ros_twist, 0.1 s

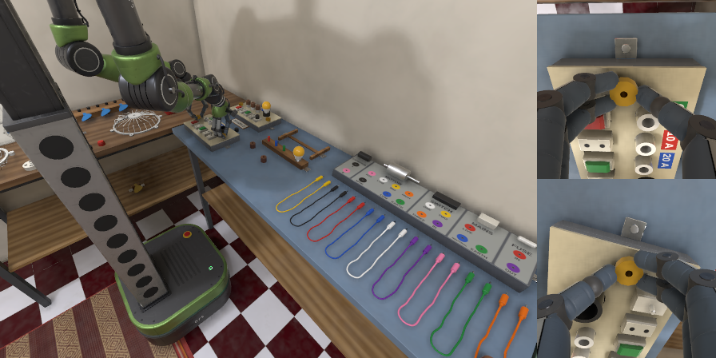R 421 43 856, -5 -2 -100, -93 -38 5, 14, tips 0 -16 145, 12 15 146, -12 15 146. L 420 277 856, -3 -1 -100, 99 -10 -3, 15, tips 0 16 145, 12 -15 145, -12 -16 145. Base. Camera -31 -824 1413, 48 59 -65, 77 -64 0

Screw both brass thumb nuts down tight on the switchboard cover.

right_twist: {linear: {x: -0.001, y: -0.004, z: -0.006}, angular: {x: 0.00, y: 0.01, z: -1.67}}
right_gripper: {position: 0.000}
right_thumb: {thumb_x: 0.000, thumb_y: 0.000, thumb_z: 0.000}
right_index: {index_x: 0.000, index_y: 0.000, index_z: 0.000}
right_middle: {middle_x: 0.000, middle_y: 0.000, middle_z: 0.000}
left_twist: {linear: {x: 0.000, y: 0.000, z: 0.000}, angular: {x: 0.00, y: 0.01, z: -1.65}}
left_gripper: {position: 0.000}
left_thumb: {thumb_x: 0.000, thumb_y: 0.000, thumb_z: 0.000}
left_index: {index_x: 0.000, index_y: 0.000, index_z: 0.000}
left_middle: {middle_x: 0.000, middle_y: 0.000, middle_z: 0.000}
cmd_vel: {linear: {x: 0.000, y: 0.000}, angular: {z: 0.00}}
